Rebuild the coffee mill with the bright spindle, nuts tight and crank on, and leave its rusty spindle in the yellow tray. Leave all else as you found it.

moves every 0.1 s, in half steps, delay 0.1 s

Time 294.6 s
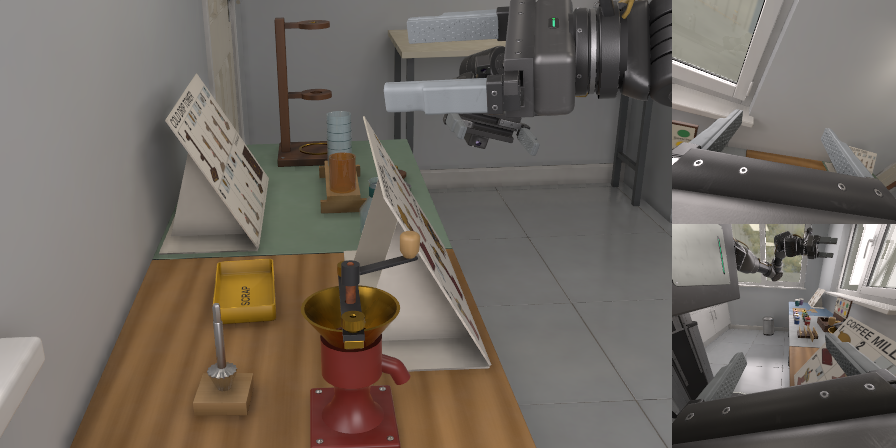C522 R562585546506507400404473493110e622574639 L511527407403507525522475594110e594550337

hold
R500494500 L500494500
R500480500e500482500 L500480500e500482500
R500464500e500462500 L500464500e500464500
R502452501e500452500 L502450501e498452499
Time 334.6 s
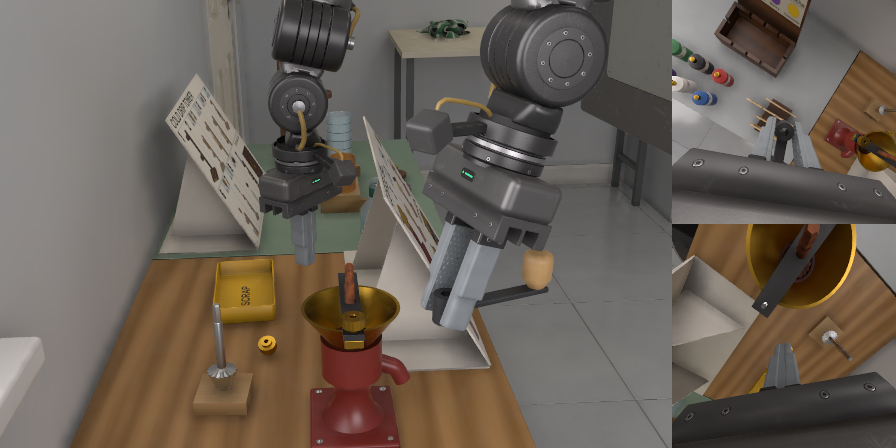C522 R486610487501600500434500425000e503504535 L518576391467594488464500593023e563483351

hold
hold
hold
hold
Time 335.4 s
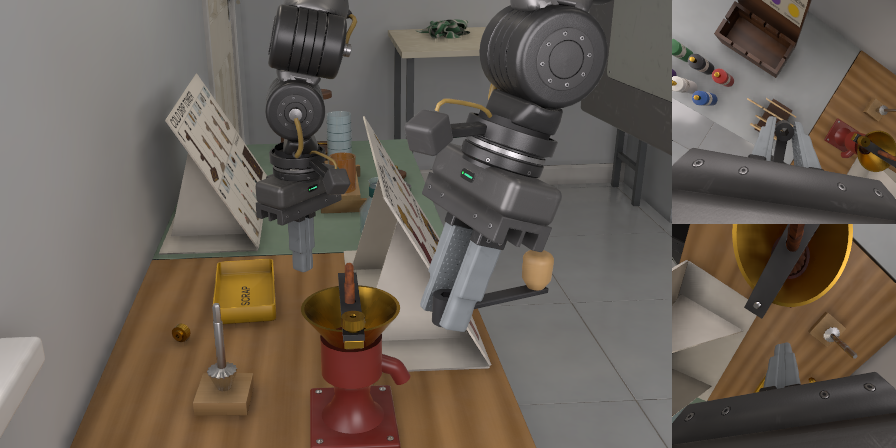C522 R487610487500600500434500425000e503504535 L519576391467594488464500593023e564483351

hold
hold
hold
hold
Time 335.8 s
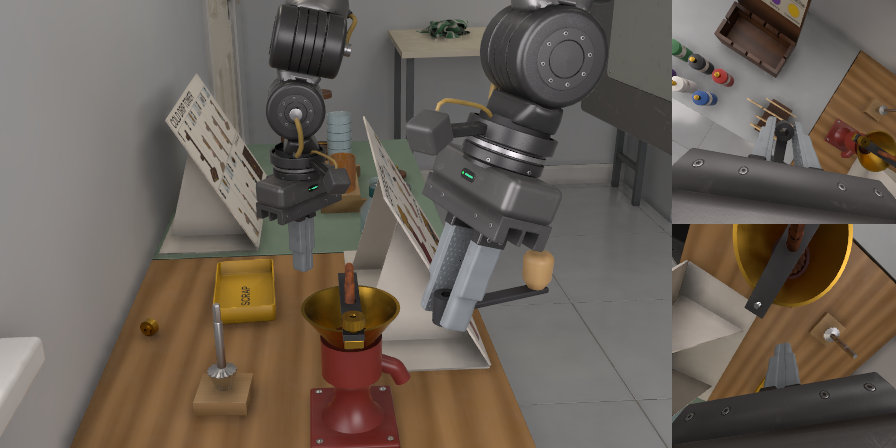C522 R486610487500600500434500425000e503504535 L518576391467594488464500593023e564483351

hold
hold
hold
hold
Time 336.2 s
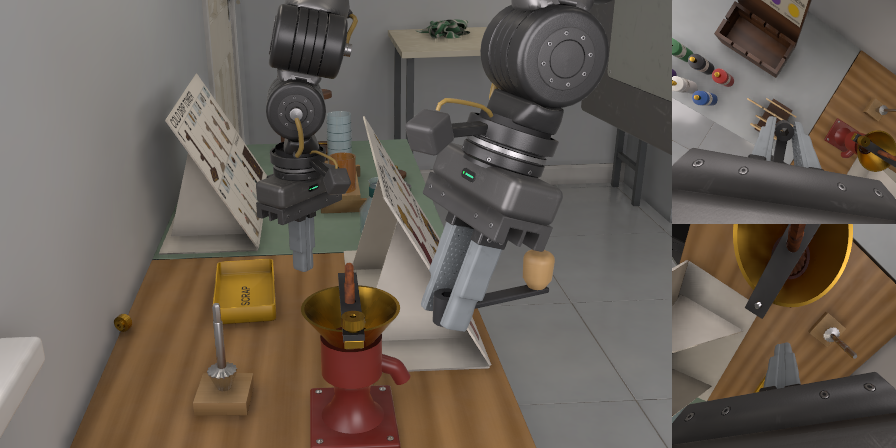C522 R487610487500600500434500425000e503504535 L519576391467594488464500593023e564483351

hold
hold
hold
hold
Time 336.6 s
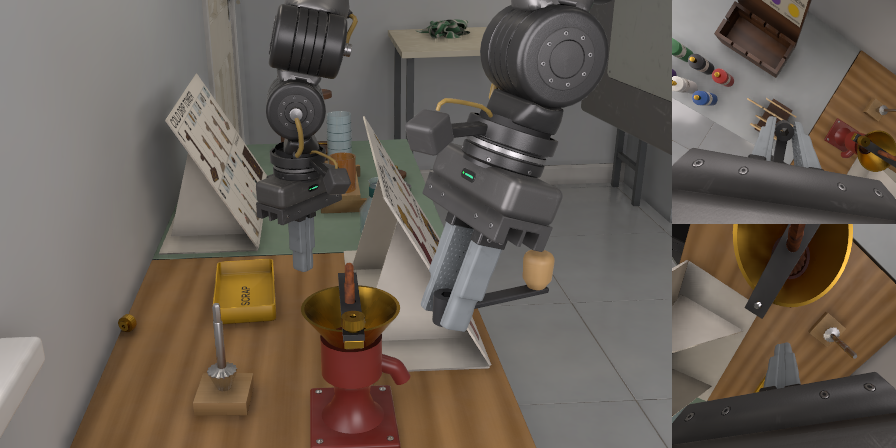C522 R487610487500600500434500425000e503504535 L519576391467594488464500593023e564483351

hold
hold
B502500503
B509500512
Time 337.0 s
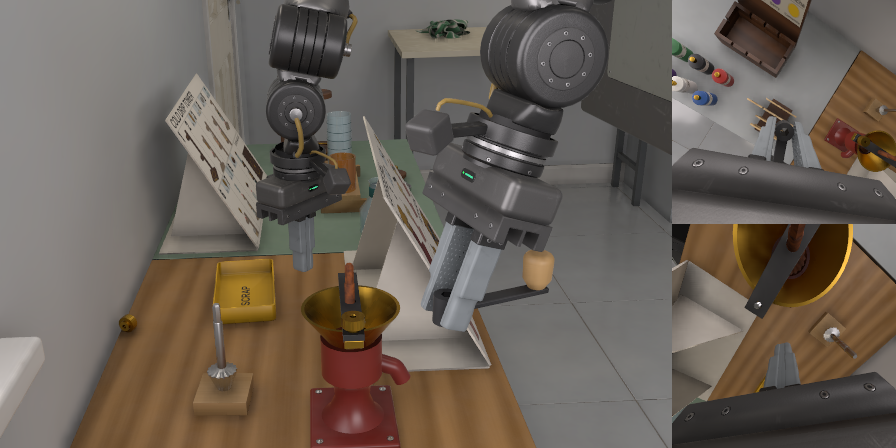C522 R486610487500600500434500425000e503504535 L519576391467594487464500593023e564483351

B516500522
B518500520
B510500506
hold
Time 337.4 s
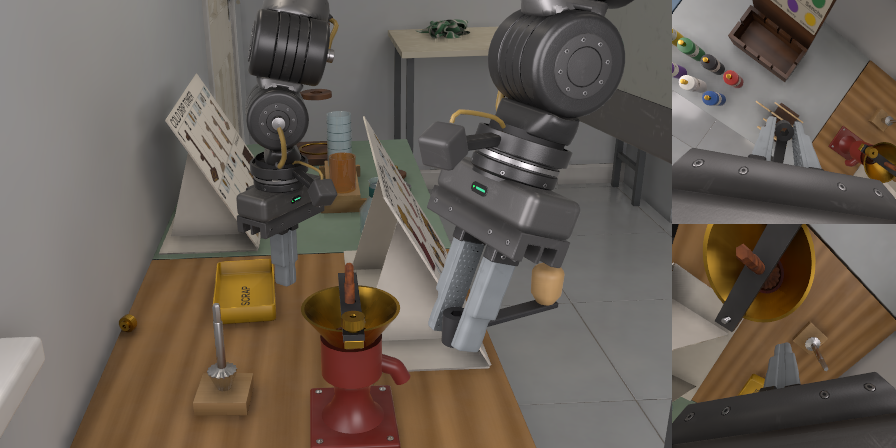C522 R480610476501600501439501421000e494504526 L517577382468594486458499591023e566483346

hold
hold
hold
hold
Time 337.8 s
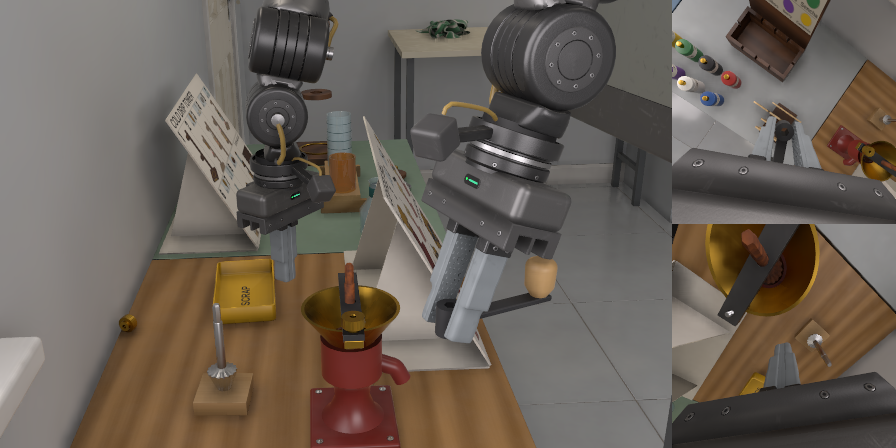C522 R481609479500600500438500421000e495504527 L519575385467593485459500591023e565483347

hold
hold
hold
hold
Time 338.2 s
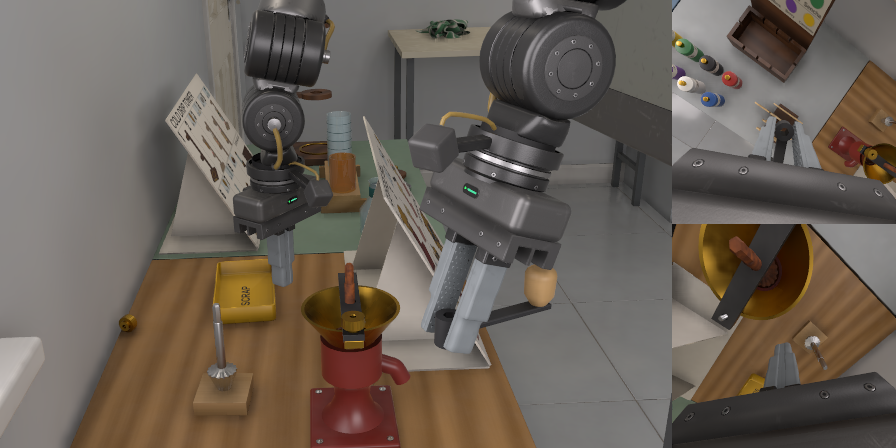C522 R481610478500600500438500421000e494504527 L518576384468594486459500591023e566483346

hold
R479510513500522507510
R459522528498546513509
R443530546495566518500
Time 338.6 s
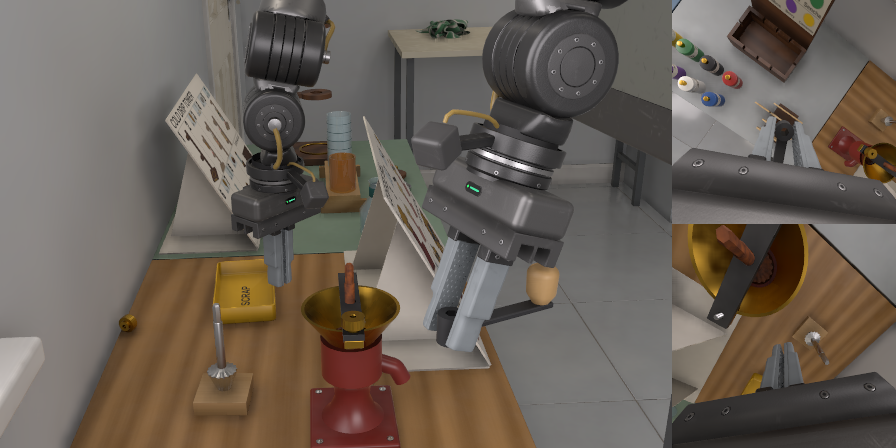C522 R477612480496600500427497431010e494506529 L518576383468594486459500591023e566483346

R433534553492576523503
R426536556488582525500e488554560
R427536554485582526509e491562559
R427536554480580525500
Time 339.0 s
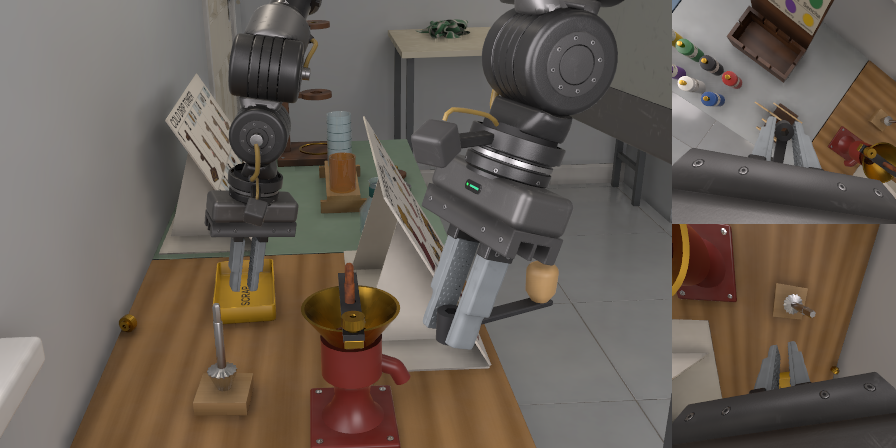C522 R462619491479598499404479482018e492517540 L518576384468594486459500591023e566483346

R427536554478580526505
R427534554473580525500
R427536554469578525505
R427534554465576527500
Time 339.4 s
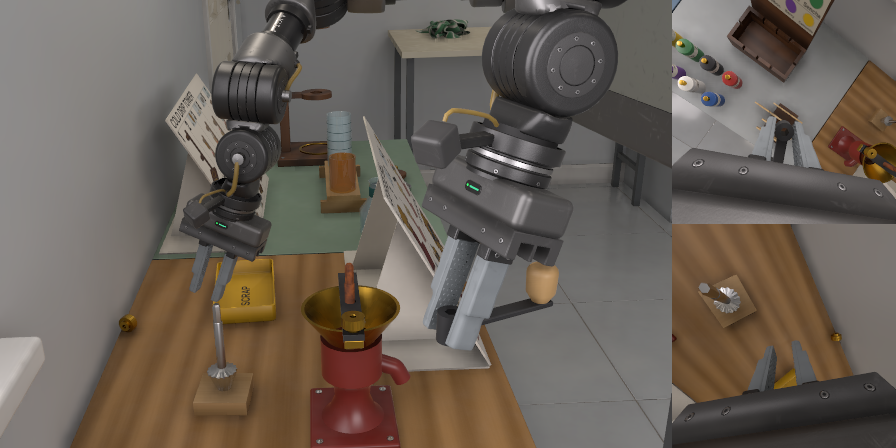C522 R447626503462592499415466540028e492527551 L518576384468594486459500591023e566483346

R426536556462576527505
R427534554459574525500
R427534554454570525504
R428532553452568525500
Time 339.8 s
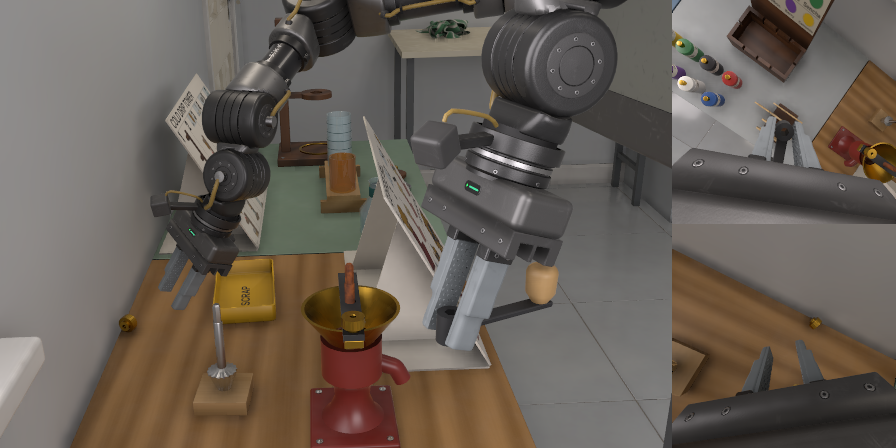C522 R432634514446584499455472585037e495540561 L518576384468594486459500591023e566483346

R428532553452566525503
R440526542457552521500
R457520531467538516500e515536510
R477510516481520511500
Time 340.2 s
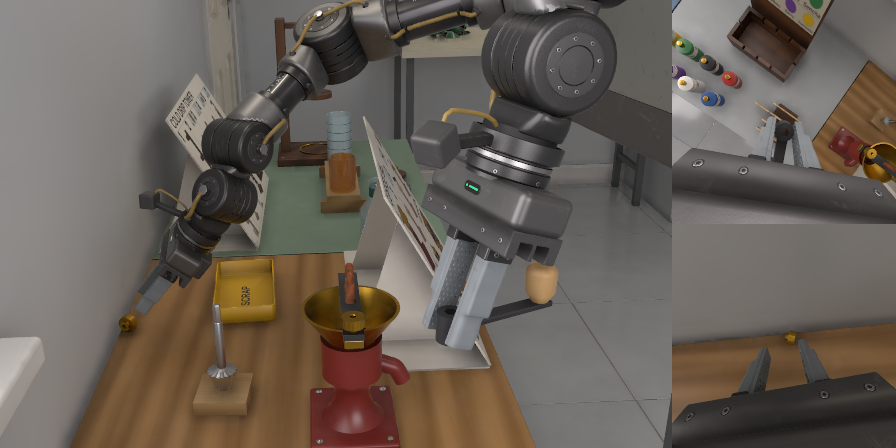C522 R420640524434575499495497600040e498551566 L518576384468594486459500591023e566483346

hold
R500500500
hold
hold
R491518499500506500496
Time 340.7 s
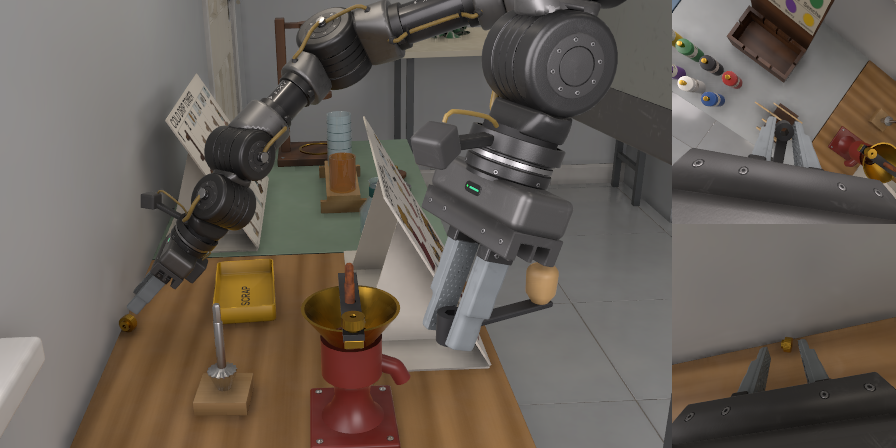C522 R419640524432573499498500600040e499551566 L518576384468594486459500591023e566483346

R483536500500510500494
R478542500500512500500
R480536501500510500500
R486526500
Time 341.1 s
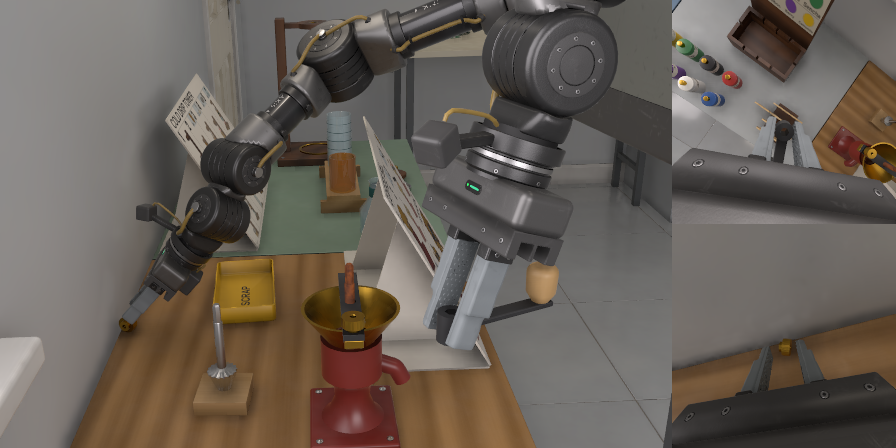C522 R415646525432573503504500600034e499558558 L518576384468594486459500591023e566483346

R492518502
R494510501
R499508502500500500466
hold
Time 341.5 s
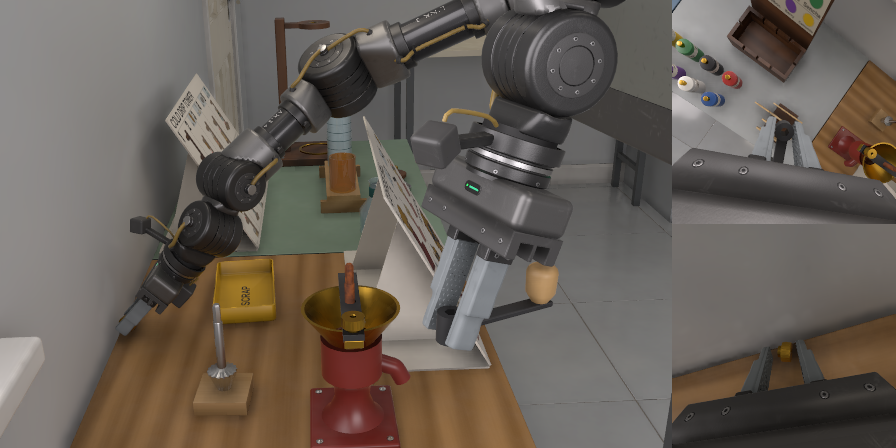C522 R413650525432573504506500600034e500560554 L518576384468594486459500591023e566483346

hold
R500500500
R500498500
R506484499
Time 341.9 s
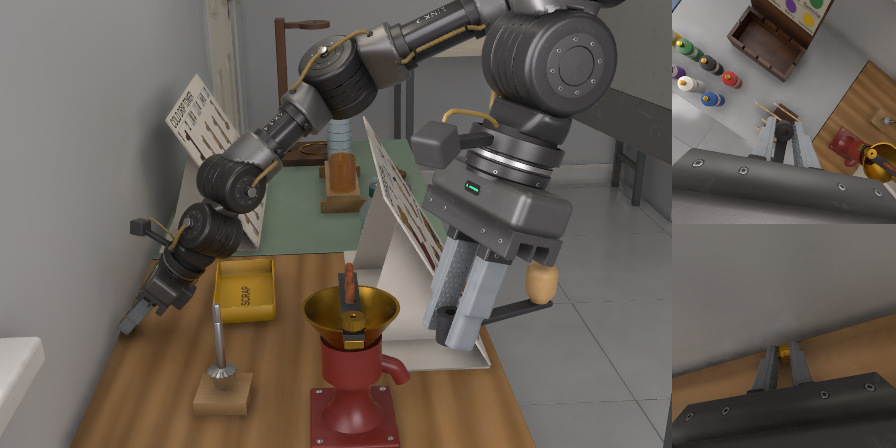C522 R413650525432573504505500600017e500560554 L518576384468594486459500591023e566483346

R513466499
R524442500
R537428496501498498500
R564442480505492486500
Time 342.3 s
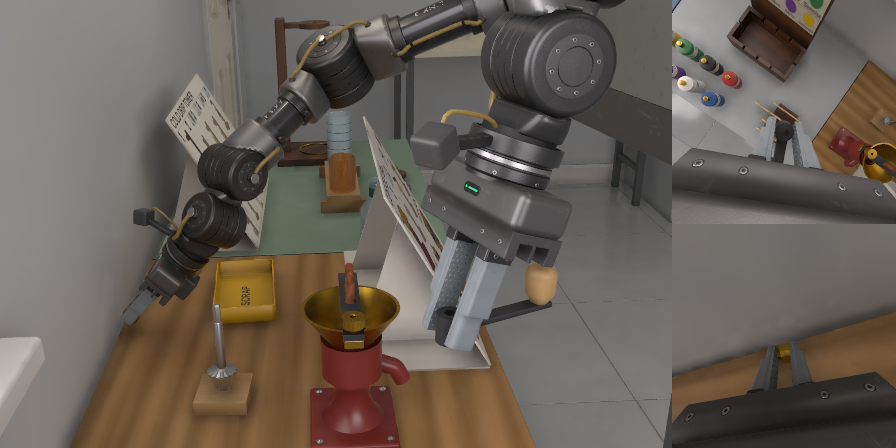C522 R417642524432573504505500600017e499553564 L518576384468594486459500591023e566483346

R591468462508484474500
R608490450511478466500
R615502448512474465500e490478486
R617508444510472463500e490482476
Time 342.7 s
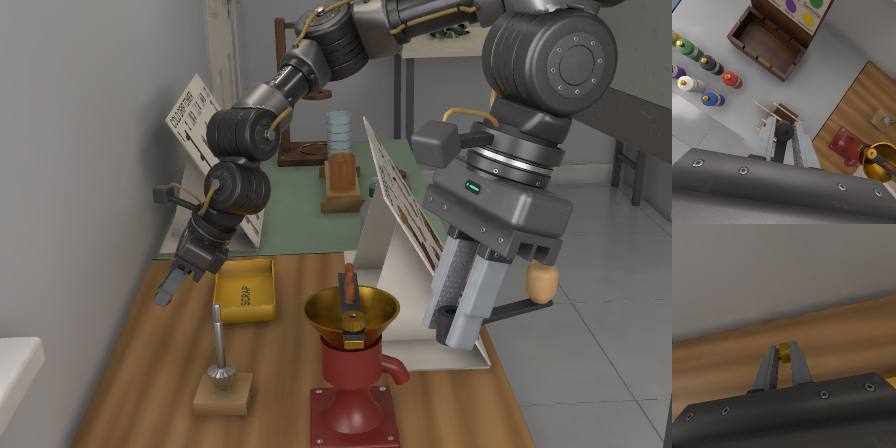C522 R436636517445584501493495600017e497547566 L518576384468594486459500591023e566483346

R619508445509472462500
R620506444506472463500
R617508444505470465500
R611516450504472466500
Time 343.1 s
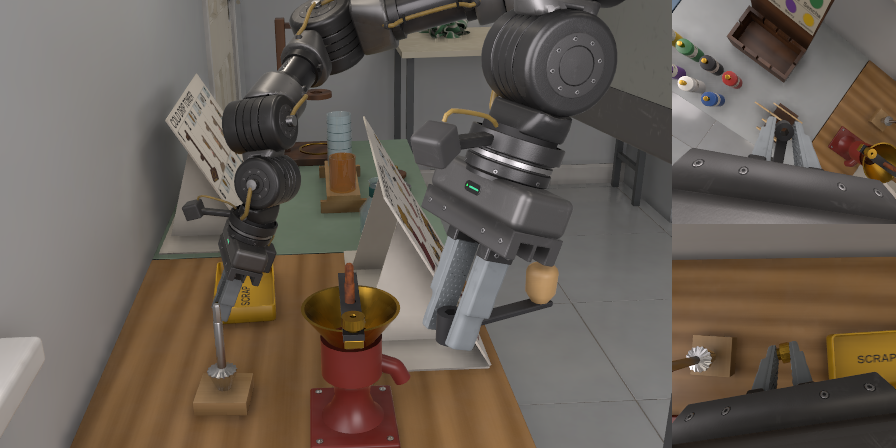C522 R460638505468595496471494596017e496545561 L518576384468594486459500591023e565483346

R599528454501474469500
R565540469499484480500
R529546486500492490500
R509534497
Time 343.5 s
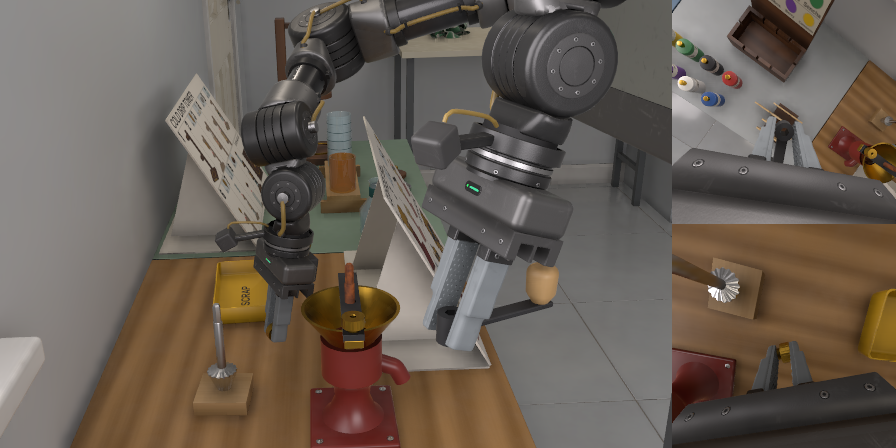C522 R476644497485599494457499590017e496550556 L518576384468594486459500591023e565483346

hold
R502500501
hold
hold
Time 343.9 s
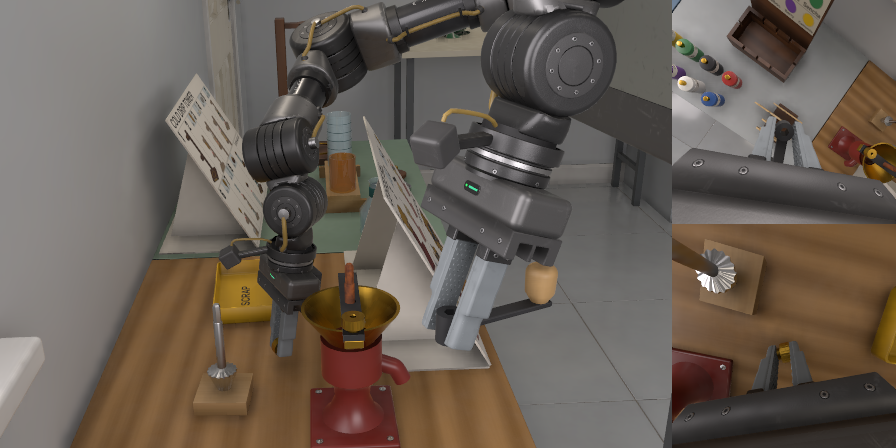C522 R477647497486599493456500590017e497551556 L518576384468594486459500591023e565483346

R500510500
R502518501
R502520501
R500514500
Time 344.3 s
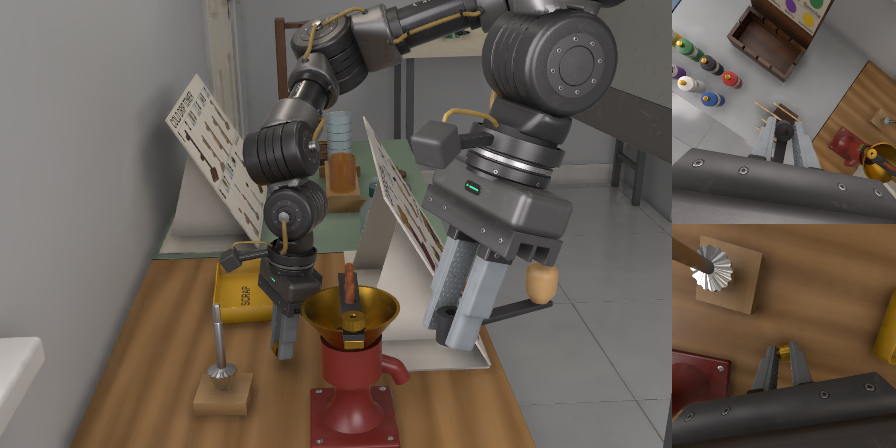C522 R477649497486599493456500590017e497553555 L518576384468594486459500591023e565483346

R500510500
R500506500500500500519
hold
hold
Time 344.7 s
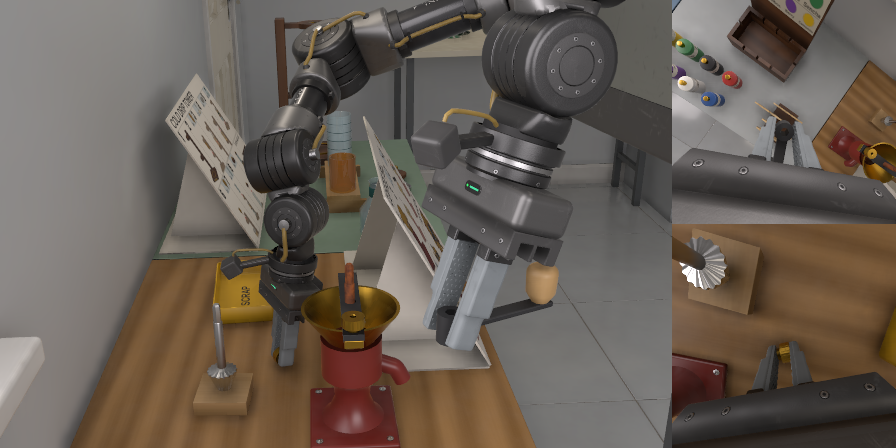C522 R477651497486599493456500590019e498554555 L518576384468594486459500591023e565483346

hold
R500498500
R502482501
R502464501498498499500
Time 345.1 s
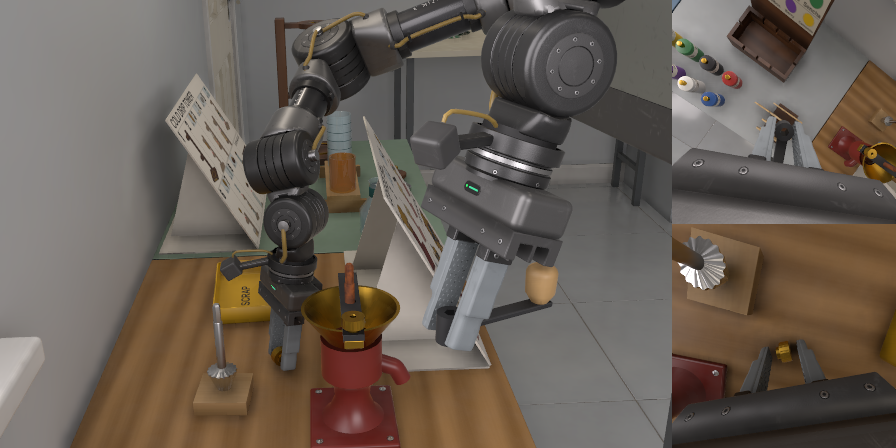C522 R477651497486599493456500590036e497553555 L518576384468594486459500591023e565483346

R500452500495486497500
R499452497490468493503
R500470500482448490500
R500488500475432490500e505482549
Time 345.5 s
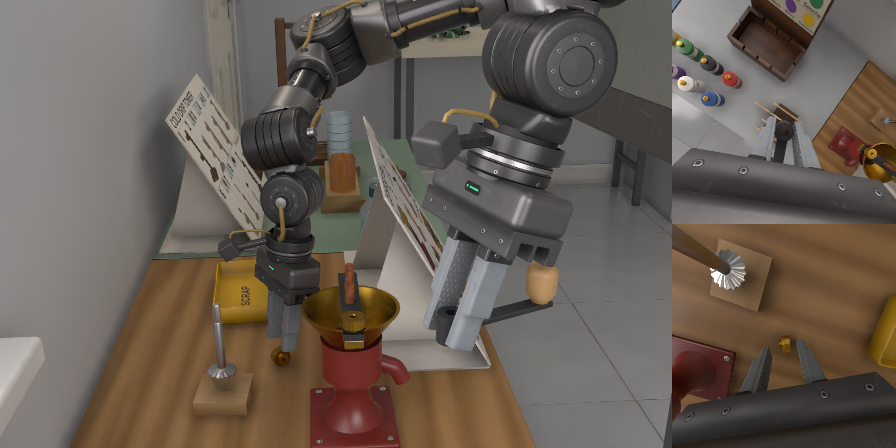C522 R477642497491599487443506582036e497547561 L518576384468594486459500591023e565483346

R502500501470426494500e507490546
R501500498466426496500
R500498500463428501500
R500498500461430505503
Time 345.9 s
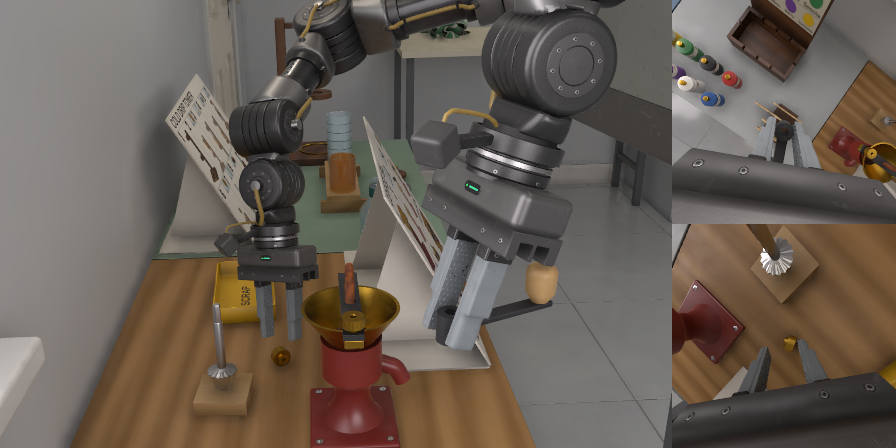C522 R477641497507593465411522540039e498546569 L518576384468594486459500591023e566483346

R502498501457432510500
R500496500455434513500
R500496500450438517500
R500498500449442519500
